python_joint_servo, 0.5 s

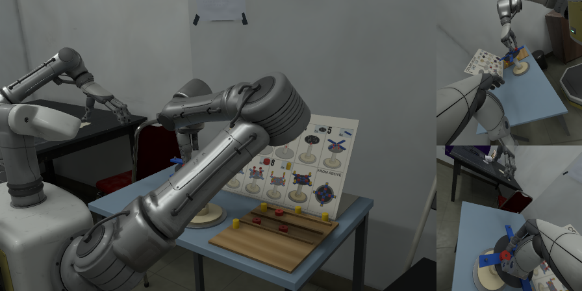R joints 124 57 -90 124 102 -46 42, 509 34 187, -1 -1 -100, 56 83 -1, 9, tips 16 33 133, 17 68 135, 7 48 68, -11 46 61. L joints 81 99 -47 95 136 -91 -39, 509 449 235, 0 0 -100, -36 93 0, 104, tips 6 35 118, 25 -136 118, 7 -137 118, -12 -138 114. Torso joints 475. Base. Camera -252 -830 611, 68 66 -31, 68 -73 -5
right.servo_j([2.171, 0.996, -1.570, 2.169, 1.773, -0.801, 0.726])
right.gripper.move(0.009)
right.move_thumb(0.016, 0.033, 0.133)
right.move_index(0.017, 0.068, 0.135)
right.move_middle(0.007, 0.048, 0.068)
right.move_ring(-0.011, 0.046, 0.061)
left.servo_j([1.410, 1.725, -0.822, 1.654, 2.382, -1.580, -0.685])
left.gripper.move(0.104)
left.move_thumb(0.006, 0.035, 0.118)
left.move_index(0.025, -0.136, 0.118)
left.move_middle(0.007, -0.137, 0.118)
left.move_ring(-0.012, -0.138, 0.114)
torso.move(0.475)
base.move(0.000, 0.000, 0.000)

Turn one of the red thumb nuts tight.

right.servo_j([2.467, 0.748, -1.770, 2.169, 1.701, -1.238, 2.014])
right.gripper.move(0.000)
right.move_thumb(0.017, 0.046, 0.130)
right.move_index(0.019, 0.053, 0.130)
right.move_ring(-0.011, 0.046, 0.060)
left.servo_j([1.410, 1.724, -0.822, 1.653, 2.381, -1.580, -0.686])
left.move_thumb(0.006, 0.035, 0.117)
